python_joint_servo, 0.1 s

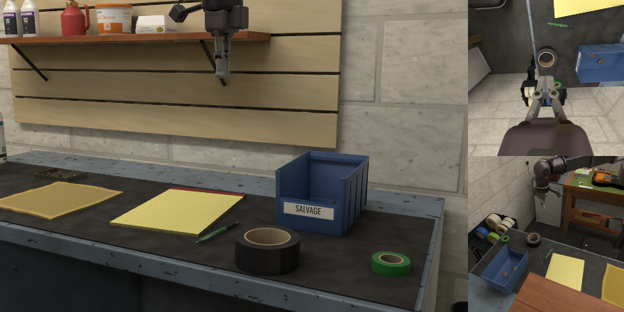R joints -55 141 141 0 -90 55, 491 621 332, 0 0 -100, 0 100 0, 0. Torso joints 926. Camera 877 -111 359, -44 88 -21, 90 45 0
arm.servo_j([-0.952, 0.141, 0.141, 0.004, -1.574, 0.952])
arm.gripper.move(0.000)
torso.move(0.926)

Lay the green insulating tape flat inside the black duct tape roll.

arm.servo_j([-0.908, 0.161, 0.161, 0.000, -1.571, 0.908])
